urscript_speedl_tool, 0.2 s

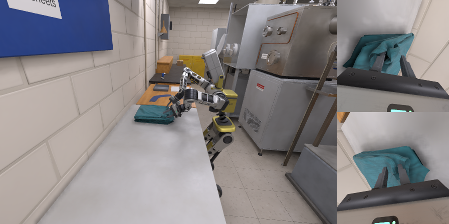R 23 581 1425, -61 79 3, 79 62 -7, 28. L -1 571 1224, -86 50 13, -50 -86 4, 42. Base. Camera 1501, 2 41 91, 100 -4 0

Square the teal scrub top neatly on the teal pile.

speedl(in_tool([0.000, -0.004, -0.009, 0.47, -0.06, 0.02]), a=5) # right
rq_move(190) # right
speedl(in_tool([0.000, 0.000, 0.000, 0.00, 0.00, 0.00]), a=5) # left
rq_move(159) # left
set_base([0.000, 0.000, 0.00])
